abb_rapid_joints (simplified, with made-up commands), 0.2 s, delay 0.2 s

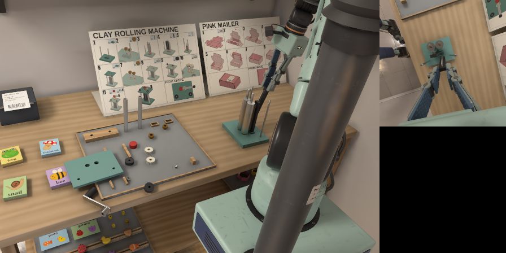R joints 50 35 11 86 5 63 -130, 462 -317 197, 8 18 -98, 100 -6 7, 19. Torso joints 416. Base. Camera -280 430 698, 70 -43 -57, -47 -88 9
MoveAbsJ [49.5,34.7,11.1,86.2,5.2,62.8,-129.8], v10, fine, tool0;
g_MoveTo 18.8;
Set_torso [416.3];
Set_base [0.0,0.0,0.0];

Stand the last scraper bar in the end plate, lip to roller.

MoveAbsJ [49.2,35.8,11.2,88.8,5.1,58.7,-129.8], v60, fine, tool0;
g_MoveTo 0.0;
Set_base [-0.2,-0.1,0.0];
